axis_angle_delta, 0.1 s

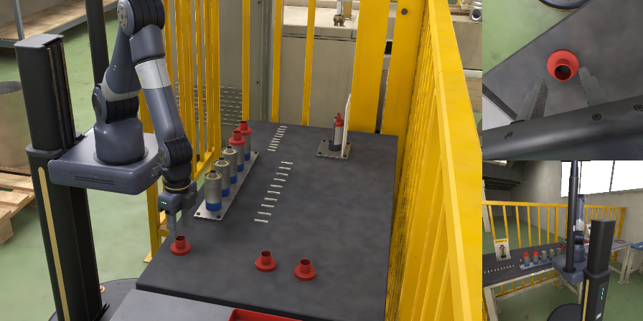R 333 -236 71, 0 1 -100, 26 97 0, 46. Base. Camera 813 -1412 908, -23 86 -45, 97 26 0

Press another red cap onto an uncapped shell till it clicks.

position: 0.0 0.0 -0.3; rotation: -0.97 -0.18 -0.17 0.3
base: 0.0 0.0 0.0
